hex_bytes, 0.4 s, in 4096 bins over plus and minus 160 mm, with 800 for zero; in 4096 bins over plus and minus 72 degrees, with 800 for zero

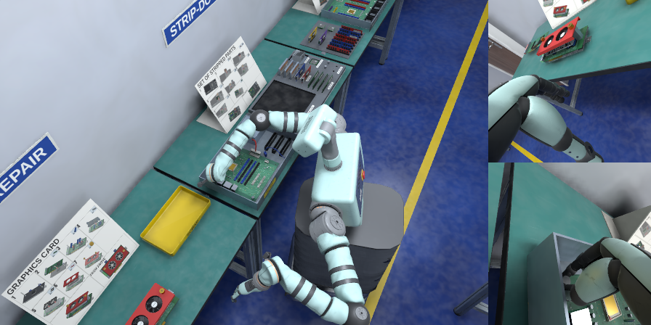R -238 1485 1011, 0 100 1, -31 -1 95, 1, tips 13 29 104, 14 50 105, 5 36 56. L -72 1399 453, 0 100 0, 96 0 29, 81, tips 13 10 103, 18 -89 104, 3 -90 105. Base. Camera 1511, -5 80 59, 100 6 0

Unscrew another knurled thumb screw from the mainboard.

8017FF7FD8067FF45BFFF8008008008008008008018017EE800800800800800800000800800800800800800800800800800800800
